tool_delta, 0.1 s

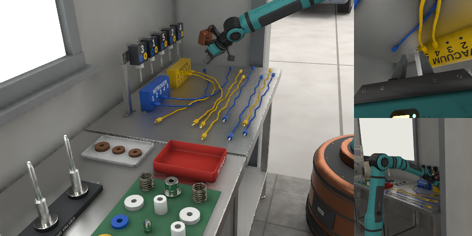R 111 477 1568, -53 75 41, -62 -1 -79, 30. Camera 1349, -2 44 90, 100 6 0

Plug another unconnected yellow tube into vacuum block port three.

R512483486516500516500
